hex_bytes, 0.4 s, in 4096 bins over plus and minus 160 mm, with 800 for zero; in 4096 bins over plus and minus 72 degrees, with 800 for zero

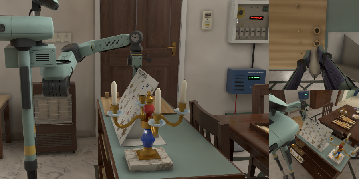R 13 345 1801, 1 100 0, 14 0 -99, 17. Base. Camera 515, 0 21 98, 100 -2 0

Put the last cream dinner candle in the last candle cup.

4F79C846F7F98047F0E8A800800800
